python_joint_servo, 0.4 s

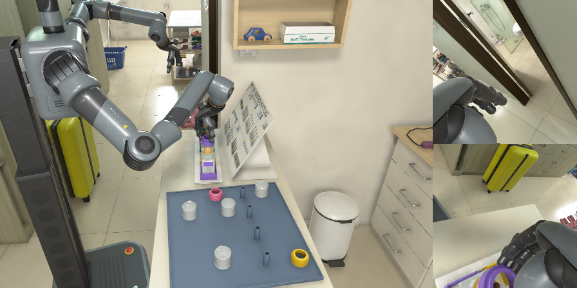R joints 30 42 -25 109 78 -98 -58, 498 -162 1025, 6 -17 -98, -29 94 -18, 40, tips 17 18 124, 26 74 125, 6 75 124, -14 43 56. L joints 57 102 -61 109 -116 71 -98, 518 424 1118, 0 0 -100, -64 -77 0, 96, tips 17 13 122, 29 -106 123, 6 -107 125, -18 -107 121. Torso joints 784. Camera 169 -1184 1627, 29 81 -51, 94 -34 0
right.servo_j([0.515, 0.735, -0.445, 1.907, 1.365, -1.705, -1.012])
right.gripper.move(0.040)
right.move_thumb(0.017, 0.018, 0.124)
right.move_index(0.026, 0.074, 0.125)
right.move_middle(0.006, 0.075, 0.124)
right.move_ring(-0.014, 0.043, 0.056)
left.servo_j([0.988, 1.777, -1.073, 1.911, -2.022, 1.238, -1.707])
left.gripper.move(0.096)
left.move_thumb(0.017, 0.013, 0.122)
left.move_index(0.029, -0.106, 0.123)
left.move_middle(0.006, -0.107, 0.125)
left.move_ring(-0.018, -0.107, 0.121)
torso.move(0.784)

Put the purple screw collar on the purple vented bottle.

right.servo_j([0.487, 0.722, -0.481, 1.873, 1.323, -1.656, -1.051])
right.gripper.move(0.025)
right.move_thumb(0.019, 0.037, 0.119)
right.move_index(0.025, 0.065, 0.123)
right.move_middle(0.006, 0.065, 0.122)
right.move_ring(-0.013, 0.042, 0.056)
left.servo_j([0.988, 1.779, -1.073, 1.911, -2.022, 1.237, -1.708])
